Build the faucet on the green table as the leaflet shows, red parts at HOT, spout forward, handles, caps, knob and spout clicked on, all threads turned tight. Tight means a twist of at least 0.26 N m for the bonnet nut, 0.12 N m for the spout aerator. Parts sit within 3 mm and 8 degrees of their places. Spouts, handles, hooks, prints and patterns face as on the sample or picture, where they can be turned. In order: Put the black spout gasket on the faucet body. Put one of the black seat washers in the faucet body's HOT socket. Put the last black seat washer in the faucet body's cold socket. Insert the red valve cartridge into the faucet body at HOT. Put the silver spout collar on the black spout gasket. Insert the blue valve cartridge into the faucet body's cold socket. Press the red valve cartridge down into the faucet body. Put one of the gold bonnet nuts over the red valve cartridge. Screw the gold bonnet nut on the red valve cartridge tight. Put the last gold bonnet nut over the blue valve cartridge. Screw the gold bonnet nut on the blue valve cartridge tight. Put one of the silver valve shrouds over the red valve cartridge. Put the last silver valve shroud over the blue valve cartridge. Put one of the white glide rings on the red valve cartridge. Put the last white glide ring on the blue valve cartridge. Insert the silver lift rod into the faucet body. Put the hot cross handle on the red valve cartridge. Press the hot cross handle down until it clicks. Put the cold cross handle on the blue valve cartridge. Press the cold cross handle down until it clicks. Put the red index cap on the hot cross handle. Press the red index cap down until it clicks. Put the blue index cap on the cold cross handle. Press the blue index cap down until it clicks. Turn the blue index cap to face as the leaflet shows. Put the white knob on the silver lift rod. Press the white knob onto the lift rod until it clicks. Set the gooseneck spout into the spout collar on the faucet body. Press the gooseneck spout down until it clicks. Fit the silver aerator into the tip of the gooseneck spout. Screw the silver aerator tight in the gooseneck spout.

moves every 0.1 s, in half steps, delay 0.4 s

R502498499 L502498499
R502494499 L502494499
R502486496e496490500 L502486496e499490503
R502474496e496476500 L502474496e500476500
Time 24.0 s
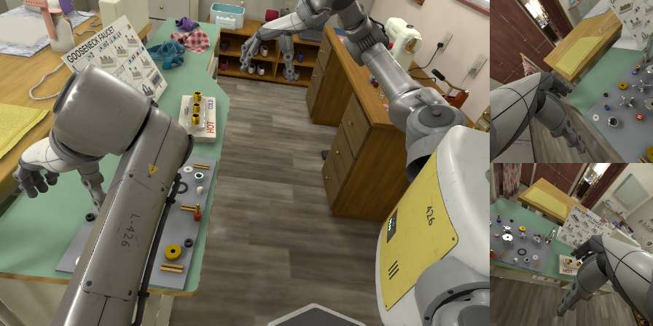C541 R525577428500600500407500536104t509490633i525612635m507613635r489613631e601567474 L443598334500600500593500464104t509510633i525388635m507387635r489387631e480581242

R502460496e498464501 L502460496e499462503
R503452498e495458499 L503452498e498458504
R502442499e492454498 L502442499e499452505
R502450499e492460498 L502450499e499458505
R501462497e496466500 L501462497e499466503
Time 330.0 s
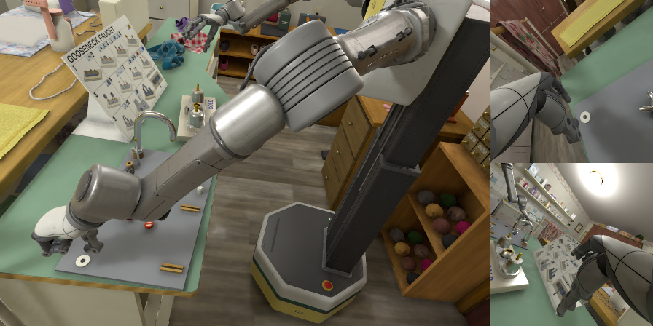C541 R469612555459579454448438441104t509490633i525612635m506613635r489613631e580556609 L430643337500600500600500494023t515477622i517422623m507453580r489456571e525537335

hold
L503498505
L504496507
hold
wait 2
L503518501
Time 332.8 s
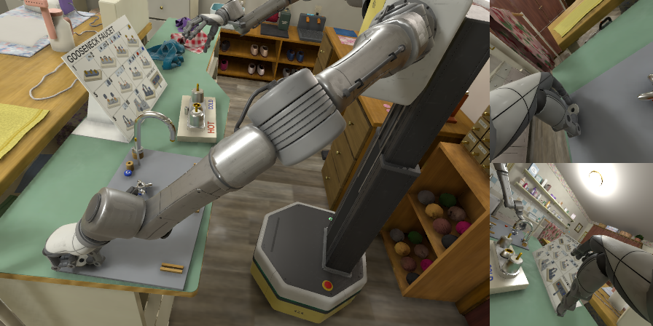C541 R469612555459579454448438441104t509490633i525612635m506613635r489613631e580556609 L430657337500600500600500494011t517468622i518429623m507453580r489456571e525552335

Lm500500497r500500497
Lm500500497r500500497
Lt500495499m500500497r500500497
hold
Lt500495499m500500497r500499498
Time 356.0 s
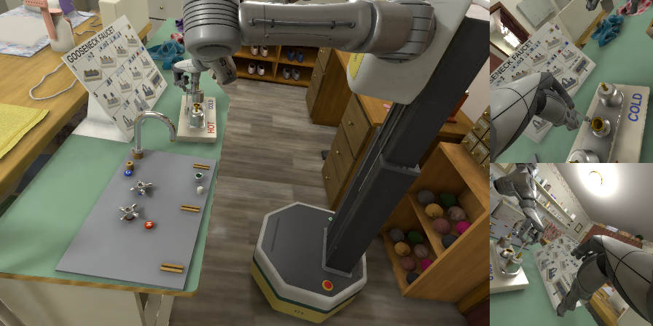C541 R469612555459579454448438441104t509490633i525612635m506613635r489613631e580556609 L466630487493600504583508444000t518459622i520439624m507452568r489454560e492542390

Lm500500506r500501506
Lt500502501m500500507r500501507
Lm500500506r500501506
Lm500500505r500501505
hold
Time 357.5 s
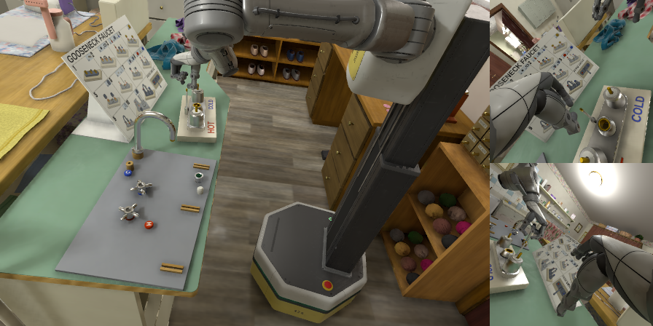C541 R469612555459579454448438441104t509490633i525612635m506613635r489613631e580556609 L465621482493600504583508444005t517464622i519434623m507453580r489456571e494533383

hold
hold
L503496498
hold
hold
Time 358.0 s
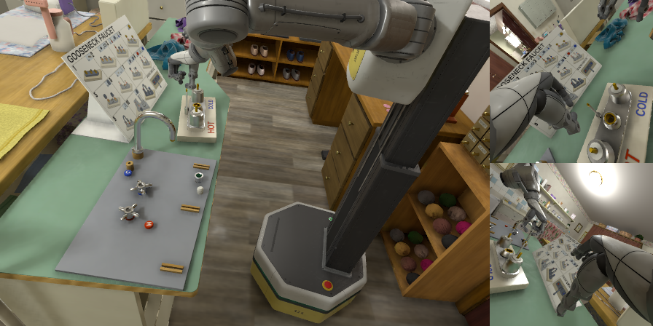C541 R469612555459579454448438441104t509490633i525612635m506613635r489613631e580556609 L465620479493600504583508444005t517464622i519434623m507453580r489456571e495532382

hold
hold
Lt500501501i499499502
Lt498508506i499490508m499499511
Lt495523511i501474512m498490532
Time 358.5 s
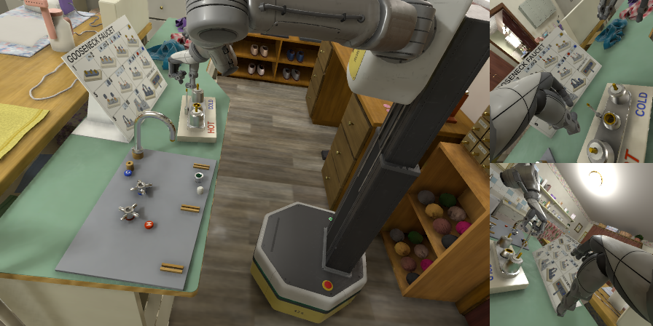C541 R469612555459579454448438441104t509490633i525612635m506613635r489613631e580556609 L465620479493600504583508444005t517464622i519434623m507453580r489456571e495532382

Lt493537510i505463509m497460549
Lt494535503i507468502m499441540
Lt497522498i506486499m502455518
Lt499510498i503494499m503473503
Li501497499m502488500
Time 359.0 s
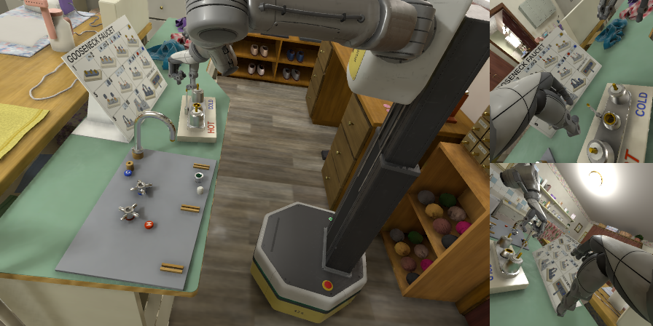C541 R469612555459579454448438441104t509490633i525612635m506613635r489613631e580556609 L465620479493600504583508444022t515474630i518420633m506452596r489456571e495532382

hold
L500494488t501494501i500501500m500507500
L497486471500502500500t501490501i500504500m500512500
L493474448500504500500t502489500i501506499m500511500
L488466424499506498500t502490500i501504499m500509500
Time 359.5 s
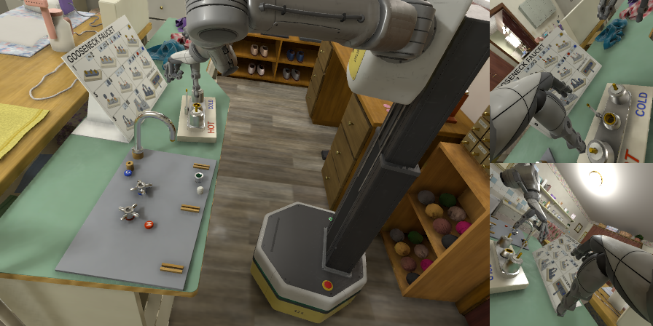C541 R469612555459579454448438441104t509490633i525612635m506613635r489613631e580556609 L465620479493600504583508444104t509510633i525389635m507389635r489456571e495532382

L485460402499508498500t502490500i500503498m500509500e541452419
L481454388499508498500t502490500i500505499m500510500e552444414
L480452378498508497500t502490500i500508500m500506500e560446417
L479458376498508497500t501497500i500510500m500505500e564448423
L480466373498508497500t501497500i500510500m500504500e564452435
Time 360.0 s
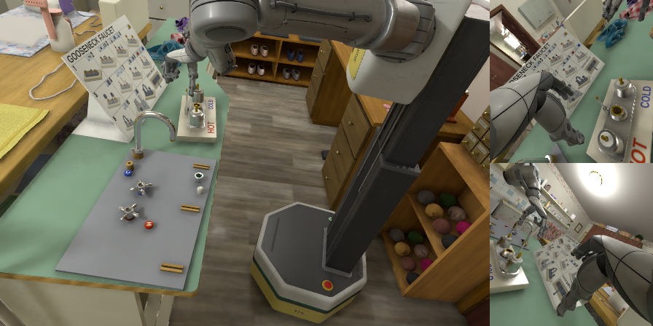C541 R469612555459579454448438441104t509490633i525612635m506613635r489613631e580556609 L463615470494600504581507442081t511497634i526399636m507401635r489456571e498528372

L478480370498508497500t500498500i500499500m500502500e561456446
L478494370498510497500t500501500i500500499m500501500e555472452
L479510371496510498500t500499500i500503500m500501500e544492461
L478524374497508499500t500496500i500503500m500503500e535500468
L478536379497508499500t500499500m500501500e519504482
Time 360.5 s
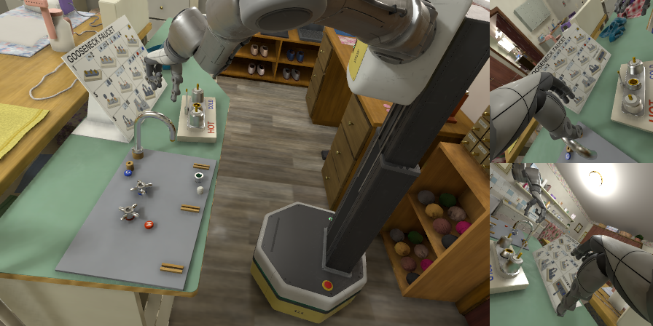C541 R469612555459579454448438441104t509490633i525612635m506613635r489613631e580556609 L458604437496600503576505436058t513486634i526411636m507413635r489456571e516514349

L479544385496508498500t500499500i500501500e507512489
L483548394495508499500i500502500e506534483
L486550400496508498500
L486556397496508498500
L486560404496510498500
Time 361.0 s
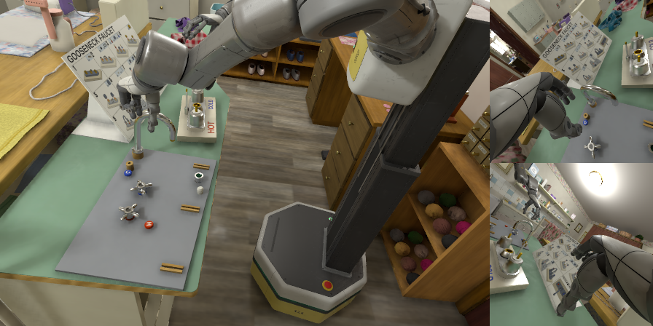C541 R469612555459579454448438441104t509490633i525612635m506613635r489613631e580556609 L450610400498600503570503429054t513484634i526413635m507415635r489456571e529512337

L492568431
L497570463
L499558487
L502540499
L504518502e485510511
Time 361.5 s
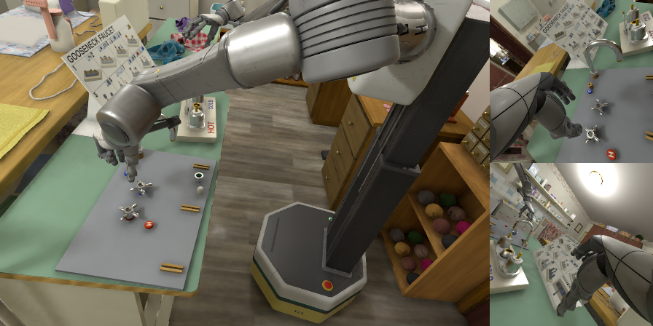C541 R469612555459579454448438441104t509490633i525612635m506613635r489613631e580556609 L446623375500600501565500424053t513484634i526414635m507415635r489456571e530523333

L504504500
hold
hold
hold
L501498502
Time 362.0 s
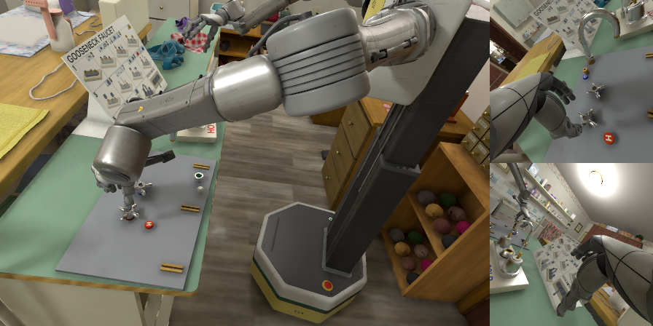C541 R469612555459579454448438441104t509490633i525612635m506613635r489613631e580556609 L445637370501600500565500424053t513483634i526414635m507415635r489456571e527532334

L500498504
hold
hold
L503496501
hold
L503500501
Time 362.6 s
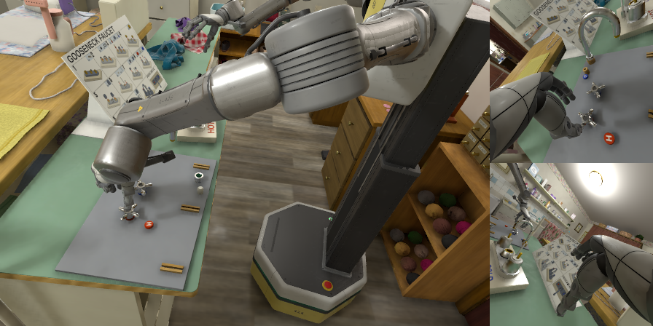C541 R469612555459579454448438441104t509490633i525612635m506613635r489613631e580556609 L445637370500600500565500424053t513483634i526414635m507415635r489456571e526532334

L503516501
L503534501
L503548501
L503552501
L503540501501500502500
L503526498
L503512501
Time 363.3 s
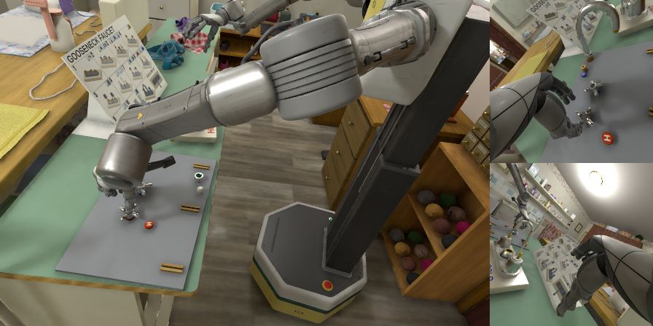C541 R469612555459579454448438441104t509490633i525612635m506613635r489613631e580556609 L445642370500600500565500424053t513483634i526414635m507415635r489456571e525535335

hold
hold
L503496501
Lt500499500i500502500m500502500
Lt501495500i500505500m500505500
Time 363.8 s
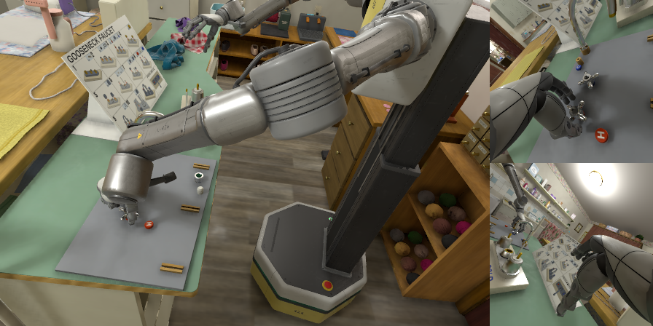C541 R469612555459579454448438441104t509490633i525612635m506613635r489613631e580556609 L445651370500600500565500424053t513483634i526414635m507415635r489456571e524542336

Li500505500m500505500
Lt501496500i500505500m500505500
Lt501496500i500505500m500505500
Li500505500m500505500
Lt501497500i500505500m500506500
Lt501497500i500505500m500506500
Lt500501500i500505500m500500499
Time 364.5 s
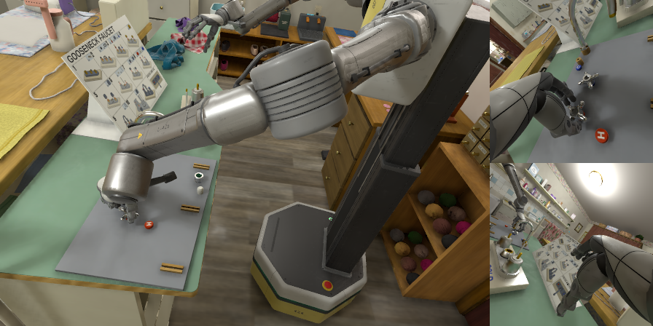C541 R469612555459579454448438441104t509490633i525612635m506613635r489613631e580556609 L445651370500600500565500424043t514479634i526420635m507420635r489456571e524542336

Li500505500m500499499
Li500505500
Li500505500
Li500506500
Li500506500
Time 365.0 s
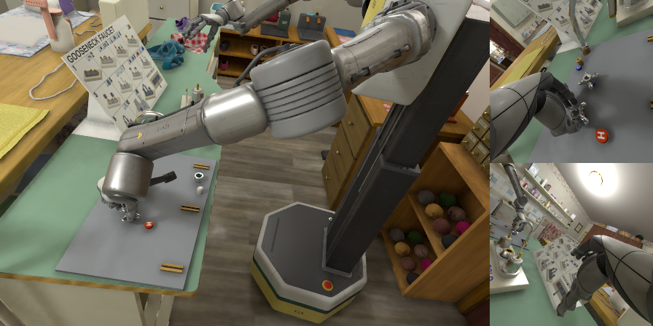C541 R469612555459579454448438441104t509490633i525612635m506613635r489613631e580556609 L445651370500600500565500424033t514477634i526429636m507425635r489456571e524542336

Li500506500
Li500506500
Li500506499
Lt500494500i499503499m500502500
Lt501488498i499504498m500505499r500500498
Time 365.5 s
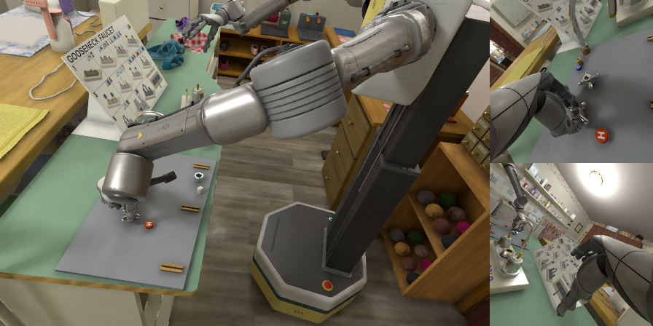C541 R469612555459579454448438441104t509490633i525612635m506613635r489613631e580556609 L445651370500600500565500424030t514477634i526438636m507425635r489456571e524542336

Lt501488498r500500497
Lt501489498i499506498m500505499r500500497
Lt500488497i498507497m500506498r500500497
Lt501486497i498508497m499507498r500500497
Lt501486497r500500497
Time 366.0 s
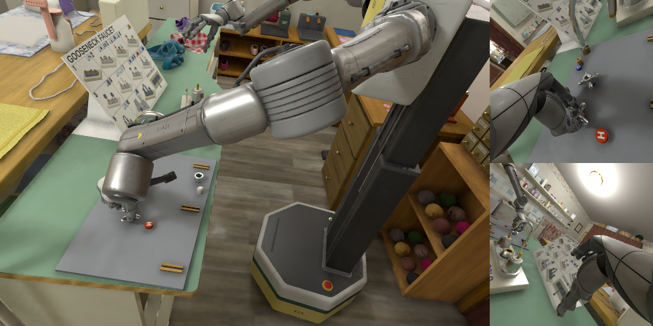C541 R469612555459579454448438441104t509490633i525612635m506613635r489613631e580556609 L445651370500600500565500424025t514475634i526442635m507426635r489456570e524542336

Lt501486497r500499497
Lt500486497r500499497
Lt500486497r500499497
Re494504497 Lt500486497e500510500
Re494504497 Lt500486497i498507497m500505498r500499498e509522492
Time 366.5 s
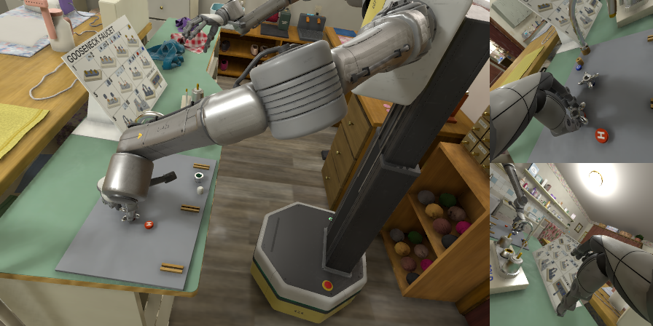C541 R469612555459579454448438441104t509490633i525612635m506613635r489613631e580556609 L445651370500600500565500424024t514474634i526442635m506427635r489456565e524542336

Lt500486497e516530488
Lt500486497r500499499e518534487
Lt500486496e516540488
Lt500486496e522542487
Lt500486497e519546489
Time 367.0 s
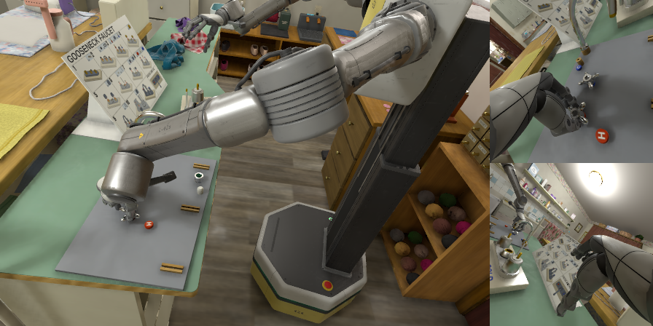C541 R469612555459579454448438441104t509490633i525612635m506613635r489613631e580556609 L445651370500600500565500424023t514474634i526442635m506427635r489454561e526545334

Lt499486497e517546493
L503496501t499486497e519546493
L504478502t499486497e517528493
L508460507t499486497e511498491
L527448523500496500500t499486497e516466484
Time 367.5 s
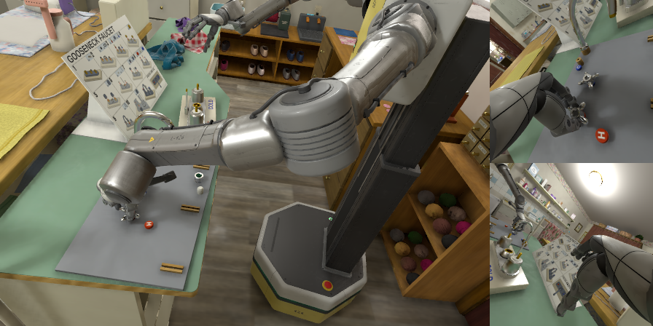C541 R469612555459579454448438441104t509490633i525612635m506613635r489613631e580556609 L445651370500600500565500424023t515474634i526442635m506427635r489454560e533555330

L557452546500492500500t499485497m500506498
L581458564500490500500t499483496i498508497m500507498
L598460577500488500500t499481495i498509496m500508497
L603462586502488499500t499480495i498510496m500509497
L601462590503486501500t499480495
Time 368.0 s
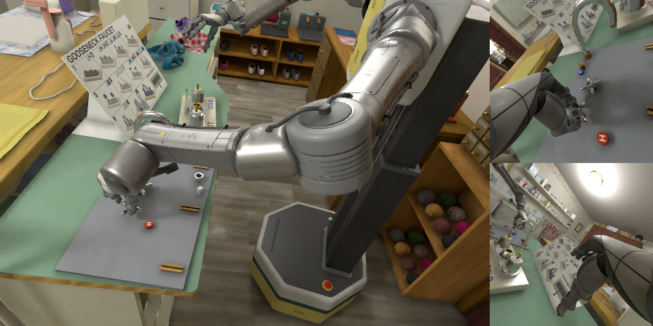C541 R468612555459579454448438441104t509490633i525612635m506613635r489613631e580556609 L447644372500600500566500425023t515474634i526442635m506427635r489454560e537554326

L592464595502486499500t499480494
L581464603502484499500t499480494m500508497
L561464613502484499500t499480495
L542464621502484499500t499480495
L519466628500484500500t499480495
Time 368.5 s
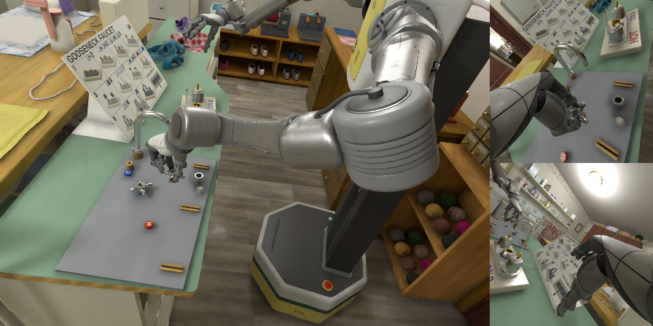C541 R469612555459579454448438441104t509490633i525612635m506613635r489613631e580556609 L474632394500600499574500433023t515474634i526443635m506427635r489454560e550547319

L501468629500486500500t499480495
L484470632500486500500t499480495
L471472630500486500500t498480494
L467474626500488500500t498480494
L465476620500488500500t498480494
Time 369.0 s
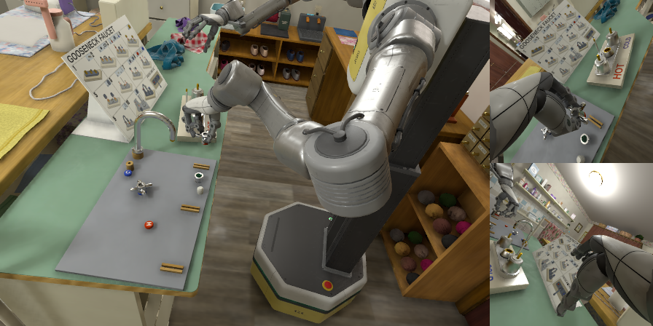C541 R469612555459579454448438441104t509490633i525612635m506613635r489613631e580556609 L486624423500600500583500444023t515474634i527443635m507427635r489454560e541566326

L470484603500490500500t498480495
L477496580501492502500t498481495
L488514546501494502500t498480495
L496528514t498480495
L501522497t498480495
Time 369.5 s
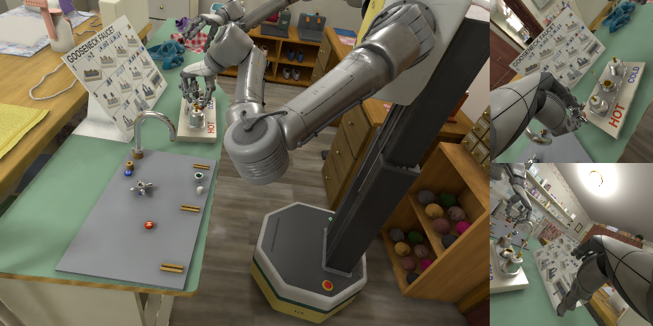C541 R469612555459579454448438441104t509490633i525612635m506613635r489613631e580556609 L478617458501600500589499455023t515473634i527442635m507427635r489454560e516584359

Lt498480494
L500500496t498480494
L501500497t498480494
Lt498480495
Lt498481495
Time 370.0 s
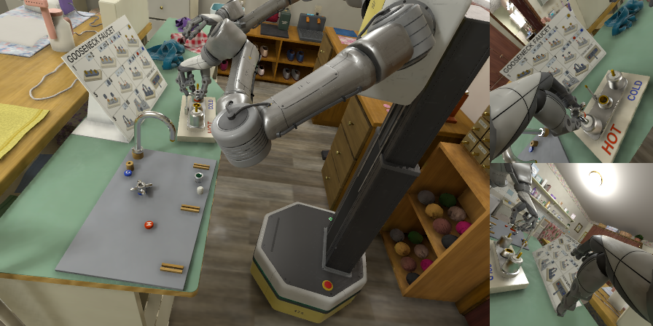C541 R469612555459579454448438441104t509490633i525612635m506613635r489613631e580556609 L475621469500600500591500459023t515474634i527442635m507427635r489454560e511589372

Lt498480495
Lt498480494
Lt498480494
L501498495t498480494
Lt497480495
Lt497481495
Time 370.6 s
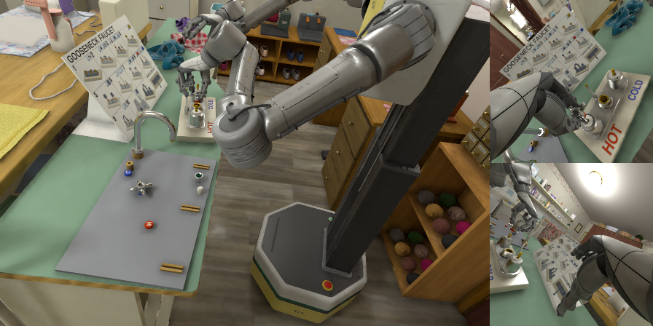C541 R469612555459579454448438441104t509490633i525612635m506613635r489613631e580556609 L475621469500600500591500459023t515473634i527442635m507427635r489454560e511589372

Lt497480495
Lt497480494
L502500499t497480494
L502504499500496500500t497480494
L503508498500494500500t497480495
L502510496500492500500t497480495
L501510497500492500500t497480495
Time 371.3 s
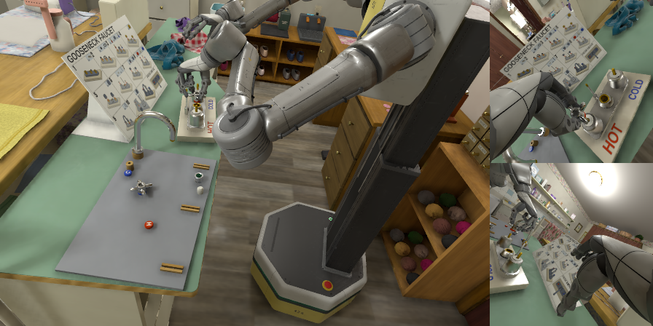C541 R469612555459579454448438441104t509490633i525612635m506613635r489613631e580556609 L475621469500600500591500459023t515473634i527442635m507427635r489454560e512589371

L501508497t497480494
L502504499t497480494
L503504498t497480494
L503504498t497480494e499496498
L501504497t497480495
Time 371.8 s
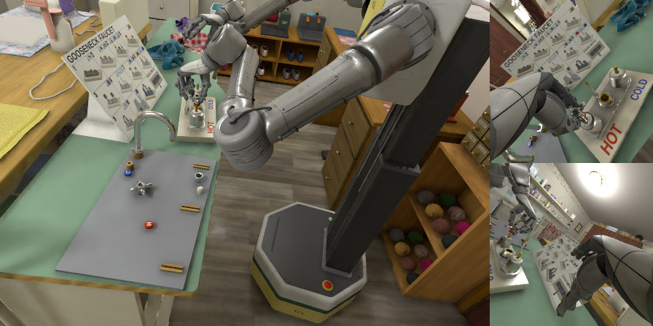C541 R469612555459579454448438441104t509490633i525612635m506613635r489613631e580556609 L475624469500600500593500464023t515474634i527442635m507427635r489454560e512591373

L501504497t497480495
L502508499t497480495
L502510499t497480494
L503510498t497480494
L503510498t497480494
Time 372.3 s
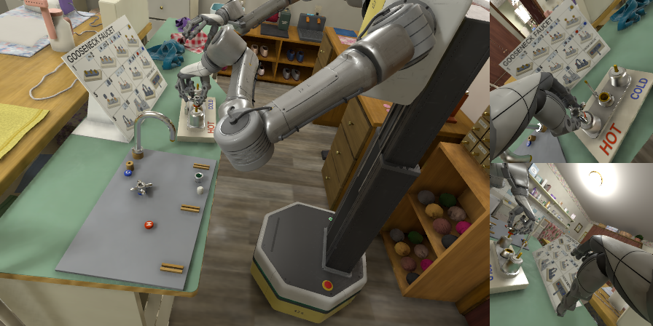C541 R469612555459579454448438441104t509490633i525612635m506613635r489613631e580556609 L475626469500600500593500464023t515474634i527442635m507427634r489454560e513591372

L502510499t496481495
L502510499t496481495m500509497
Lt496481495
L503500498t496481494
Lt496480494
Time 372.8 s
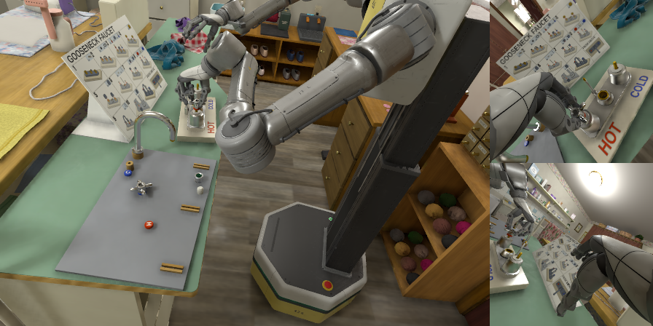C541 R469612555459579454448438441104t509490633i525612635m506613635r489613631e580556609 L475629469500600500593500464022t515473634i527442635m507427634r489454560e514592372

Lt496481495
Lt497484496i497508497m500507498
Lt498493499i499504499m500503499
Lt500501500i501500500m499500500
Lm500499500
Li500499500
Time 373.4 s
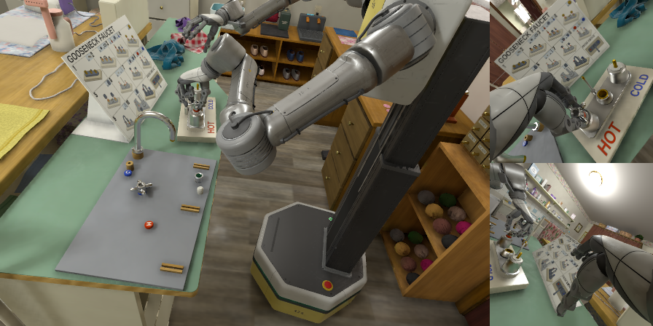C541 R469612555459579454448438441104t509490633i525612635m506613635r489613631e580556609 L475630469500600500593500464023t515473634i527442635m507427634r489454560e514593372

Lt500501500
L502498499i499498500m500499500
Lt500501500i499499499
hold
hold
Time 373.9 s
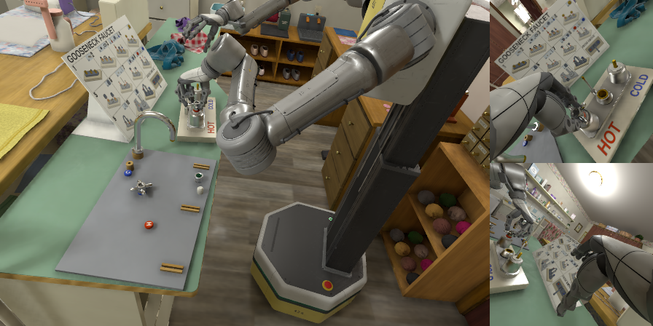C541 R469612555459579454448438441104t509490633i525612635m506613635r489613631e580556609 L475630469500600500593500464027t514475634i527440636m507424635r489454560e514593372

Lt500499499
L502484499t500498500
L502466499
L502468496t500498500
Li500498500m500501500r500501503
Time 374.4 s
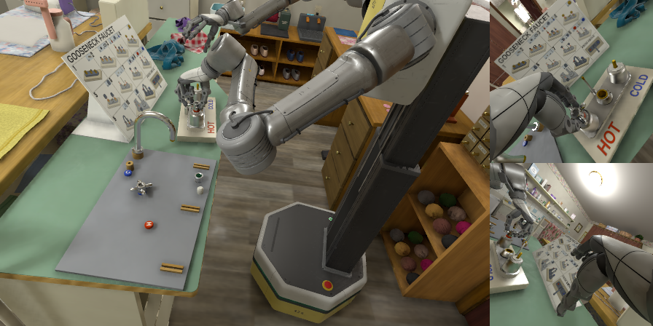C541 R469612555459579454448438441104t509490633i525612635m506613635r489613631e580556609 L475630469500600500593500464029t514476634i526439635m507423635r489454560e514593372

Lt500498500i500495500r500502506
Li500491500m500501500r500503507
Lt500501501i499498501r500502508
L511498496t500498501i499503501m500504501
L520498491t501496500m500504500
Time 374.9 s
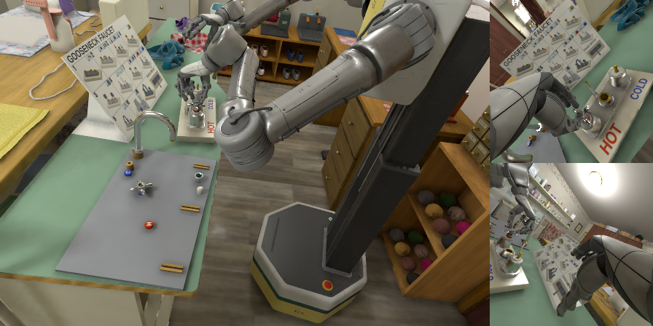C541 R469612555459579454448438441104t509490633i525612635m506613635r489613631e580556609 L475625469500600500593500464026t515473633i526438635m507424635r489454562e513591372

L517498490t501494500i500506500m500505500
Lt501495500i500506500m500506500
Lt501496500i500507499
Lt501496500i500506499m500505500
Lt501496500m500506500
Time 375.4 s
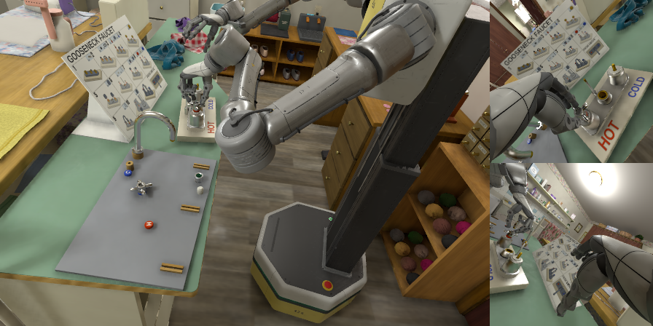C541 R469612555459579454448438441104t509490633i525612635m506613635r489613631e580556609 L477625468500600500593500464022t515470634i525436636m507428635r489457571e513592372

Lt501496500m500506500
Lt501496500m500506500
Lt501496500m500506499
L502500499t501496500m500506499
L502504499t501496500
